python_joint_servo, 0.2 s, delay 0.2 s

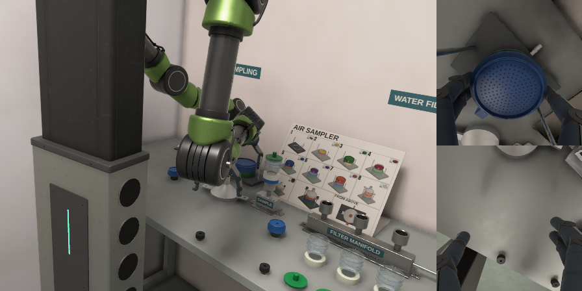R joints -11 -21 120 40 -108 81, 288 -114 104, 0 0 -100, 49 -87 0, 122, tips 0 -70 145, 12 69 147, -12 69 147. L joints -18 39 36 37 -52 116, 669 -25 61, -1 0 -100, 43 -90 0, 99, tips 0 57 146, 12 -59 148, -12 -58 147. Torso joints 787. Base. Camera -649 -621 582, 83 46 -30, 51 -86 9
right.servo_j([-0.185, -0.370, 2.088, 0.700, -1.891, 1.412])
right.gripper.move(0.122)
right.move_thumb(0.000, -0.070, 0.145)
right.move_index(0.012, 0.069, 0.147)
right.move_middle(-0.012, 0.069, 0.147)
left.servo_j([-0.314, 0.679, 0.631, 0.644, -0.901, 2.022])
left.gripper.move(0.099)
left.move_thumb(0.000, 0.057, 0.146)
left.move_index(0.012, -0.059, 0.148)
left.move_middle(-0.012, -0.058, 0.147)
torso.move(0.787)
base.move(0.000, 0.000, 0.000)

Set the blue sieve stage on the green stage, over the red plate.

right.gripper.move(0.121)
left.servo_j([-0.315, 0.681, 0.625, 0.645, -0.898, 2.020])
left.gripper.move(0.108)
left.move_thumb(0.000, 0.062, 0.146)
left.move_index(0.012, -0.064, 0.147)
left.move_middle(-0.012, -0.063, 0.147)
